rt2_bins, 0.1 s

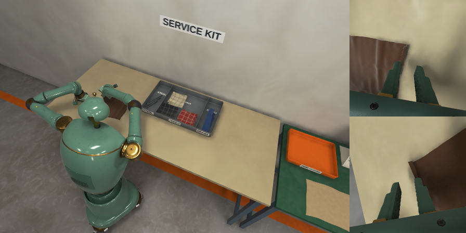R 579 278 53, 36 56 -75, -2 -79 -61, 24. L 413 306 57, 10 -24 -97, 3 97 -23, 23. Base. Camera -350 -621 1287, 60 17 -78, 36 -93 7

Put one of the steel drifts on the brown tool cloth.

0 130 122 132 123 129 127 199 130 129 133 130 127 116 201 128 128 128
